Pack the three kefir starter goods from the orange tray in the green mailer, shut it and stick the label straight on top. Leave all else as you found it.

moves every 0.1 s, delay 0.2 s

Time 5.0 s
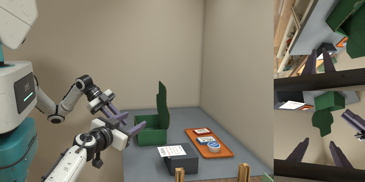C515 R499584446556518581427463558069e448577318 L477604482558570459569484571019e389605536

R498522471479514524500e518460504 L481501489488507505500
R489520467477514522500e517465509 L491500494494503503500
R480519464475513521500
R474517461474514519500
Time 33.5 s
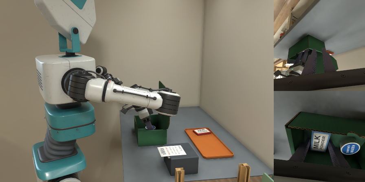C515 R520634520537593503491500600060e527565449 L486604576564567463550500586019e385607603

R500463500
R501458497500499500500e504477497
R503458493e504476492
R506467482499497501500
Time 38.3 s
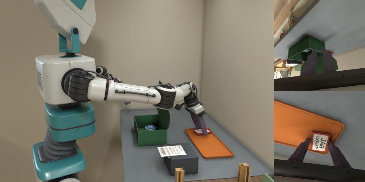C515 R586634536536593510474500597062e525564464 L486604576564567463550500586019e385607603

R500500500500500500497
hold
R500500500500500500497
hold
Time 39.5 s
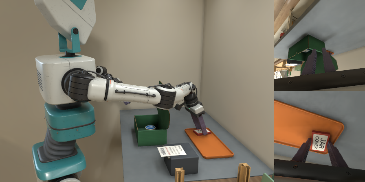C515 R586633536536593510474500596053e525563464 L486604576564567463550500586019e385607603

R497478488500499501500e507486485
R494477475499499504500
R491481463498500505500
R488484454498500506500
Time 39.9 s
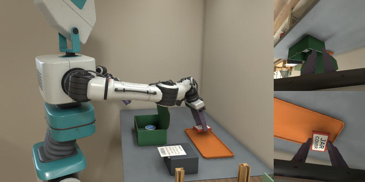C515 R584625530534594510473500596053e527558457 L486604576564567463550500586019e385607603

R485486449498500506500
R483486448498501505500
R480486449498502504500
R478487450499502503500e493490452
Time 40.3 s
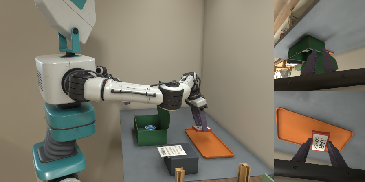C515 R576618507526596507474500597053e527556436 L486604576564567463550500586019e385607603

R475487451499503503500
R471488453499504503500
R467490457499505502500
R462492461499505503500
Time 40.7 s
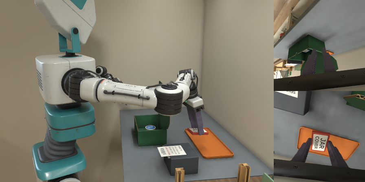C515 R565613489524597506478500597053e522552415 L486604576564567463550500586019e385607603

R457494465499504504500
R453497471498504505500
R449499478498504505500
R448499490498504505500
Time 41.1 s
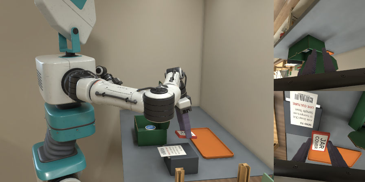C515 R546610475520598504484500599053e513551400 L486604576564567463550500586019e385607603

R449499504499504505500e503496503
R455498520
R463498533499501501500
R473498544500501498500
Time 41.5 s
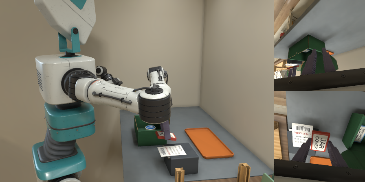C515 R525609477516599502489500599053e514550401 L486604576564567463550500586019e385607603

R482499551501501496500
R489501554502500494500
R495504554502500492500
R500507550502500490500e507501557
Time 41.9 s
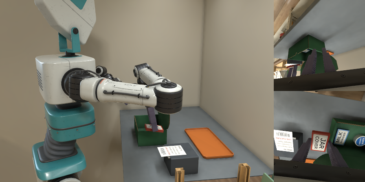C515 R517609502523597502490500600053e526552426 L486604576564567463550500586019e385607603

R503509544502500490500
R504507532502500492500
R504506519502500495500
R503503509502500497500
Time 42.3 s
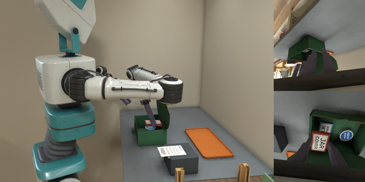C515 R519612517535594502491501600053e529553448 L486604576564567463550500586019e385607603

R501501503501500499500
R500500500
hold
hold
R500504499
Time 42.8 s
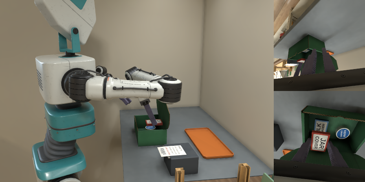C515 R520613520537593503491500600053e528553450 L486604576564567463550500586019e385607603

R500509499
R500516500
R500523500
R500527500
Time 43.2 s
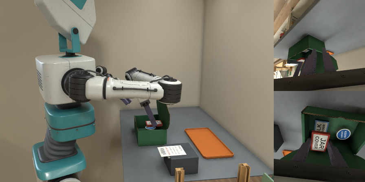C515 R520617519537593503491500600053e528555450 L486604576564567463550500586019e385607603

R500527500
R499522500
R499516500e499505500
R500510500
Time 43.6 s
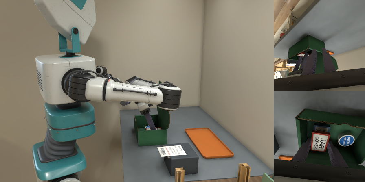C515 R520628519537593503491500600053e527562450 L486604576564567463550500586019e385607603

R501505500500499500507
hold
R500500500500500500500
hold
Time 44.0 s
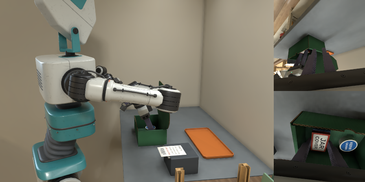C515 R520631519537593504490500600053e527562449 L486604576564567463550500586019e385607603

hold
hold
R500495500
R500489500
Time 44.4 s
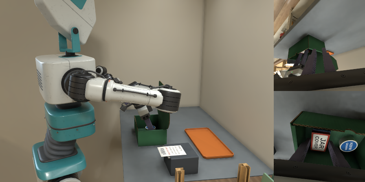C515 R520631519537593504491500600060e527562449 L486604576564567463550500586019e385607603

R500479500
R500471499
R500468500
R500469500
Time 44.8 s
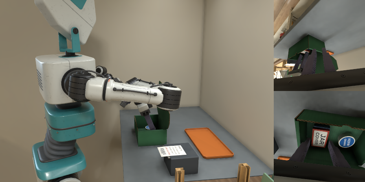C515 R520620519537593504490500600060e528558449 L486604576564567463550500586019e385607603

R500476500
R500485500e500489503
hold
R500499500
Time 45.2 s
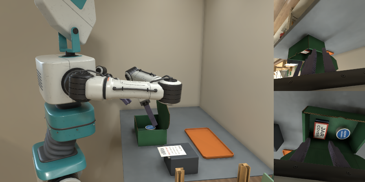C515 R520612519537593504490500600060e529553450 L486604576564567463550500586019e385607603

hold
hold
B499500496
B494500486
B488500470
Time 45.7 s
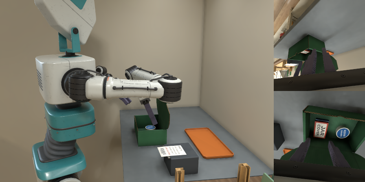C515 R520611518537593503491500600060e528552449 L487604575564567462551500586019e385607603

B482501455
R500499498 L500499498 B478501443
B475501435
B473502431
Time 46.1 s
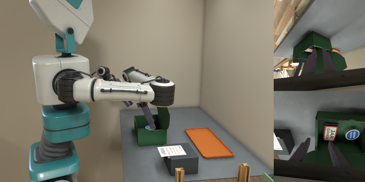C515 R515611498537593498506500600060e515552432 L490604559558567453563500578019e393607602

L500500500 B472502431
R499500500 B474502434
B477501441
B482501452
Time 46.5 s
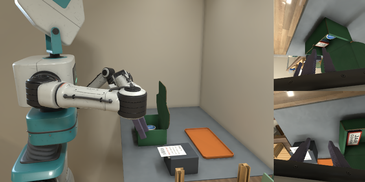C515 R504611475536593491524500597060e489552407 L491604540548567444576500565019e405607599

R501500501 B487501465
B493500480
R501500502
L500500501
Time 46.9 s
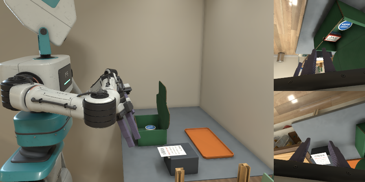C515 R495611462535593487535500594060e473552396 L490604528541567439583500556019e411607596

hold
hold
L500500500
hold
